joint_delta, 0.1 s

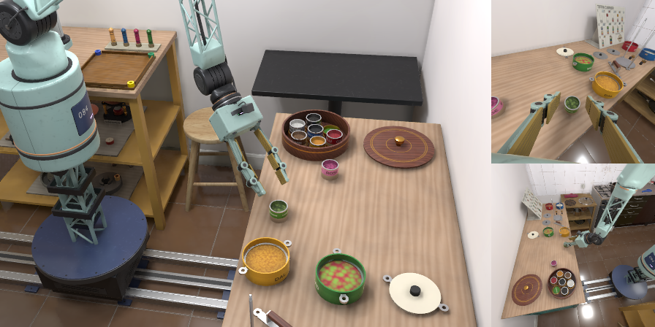R joints 12 52 121 -146 44 -5, 844 -310 109, 56 -52 -65, -68 -73 1, 68. Torso joints 216. Camera 1015 -1374 1050, -17 76 -63, 98 19 -4

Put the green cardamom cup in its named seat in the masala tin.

R512511498459509518500
